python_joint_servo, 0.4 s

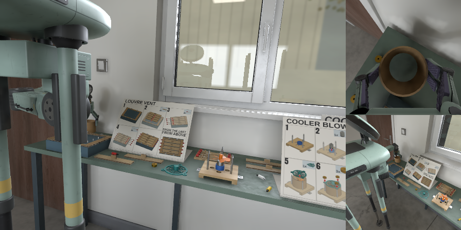R joints -79 89 83 86 105 79 -38, 770 385 817, 32 19 -93, 50 -86 0, 98. Torso joints 590. Base. Camera -302 -538 1114, 94 30 -16, 32 -95 6
arm.servo_j([-1.375, 1.551, 1.456, 1.498, 1.834, 1.377, -0.657])
arm.gripper.move(0.098)
torso.move(0.590)
base.move(0.000, 0.000, 0.000)

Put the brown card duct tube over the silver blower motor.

arm.servo_j([-1.377, 1.667, 1.327, 1.500, 1.705, 1.513, -0.577])
arm.gripper.move(0.095)
torso.move(0.591)
